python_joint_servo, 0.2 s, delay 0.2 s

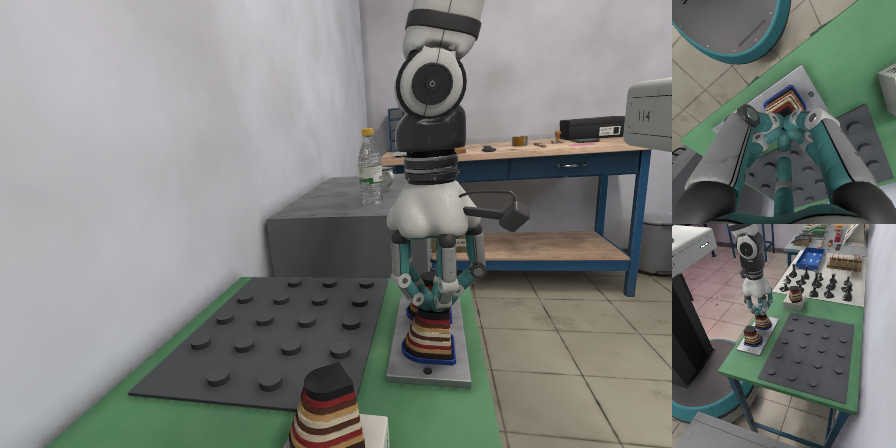R joints -6 30 135 0 16 6, 412 36 78, 0 0 -100, 100 -1 0, 7, tips 0 -12 143, 10 -3 143, 7 9 143, -6 9 143, -10 -3 143. Torso joints 651. Base. Camera 417 496 303, 23 -94 -26, -97 -21 -9
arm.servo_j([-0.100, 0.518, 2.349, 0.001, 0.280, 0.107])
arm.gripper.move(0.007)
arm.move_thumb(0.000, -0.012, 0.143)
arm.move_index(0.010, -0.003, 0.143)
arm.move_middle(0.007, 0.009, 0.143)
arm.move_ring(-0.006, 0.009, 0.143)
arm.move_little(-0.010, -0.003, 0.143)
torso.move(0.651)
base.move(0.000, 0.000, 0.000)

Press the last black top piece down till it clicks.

arm.servo_j([-0.100, 0.500, 2.355, -0.002, 0.286, 0.109])
arm.gripper.move(0.000)
arm.move_index(0.007, -0.003, 0.141)
arm.move_middle(0.005, 0.007, 0.141)
arm.move_ring(-0.005, 0.006, 0.141)
arm.move_little(-0.008, -0.003, 0.141)
